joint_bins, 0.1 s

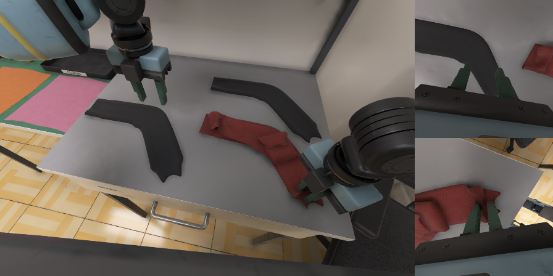R joints 146 51 -114 139 91 -75 152, 365 -201 133, 1 0 -100, -92 -40 -1, 15. L joints 133 36 -88 96 97 -96 52, 547 171 212, -1 0 -100, -16 -99 0, 47. Torso joints 256. Base. Head 5 55. Camera 231 6 504, 57 5 -82, 9 -100 0

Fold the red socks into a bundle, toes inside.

127 127 128 127 129 128 127 16 128 128 128 128 128 128 128 109 128 128 128 128 128 128
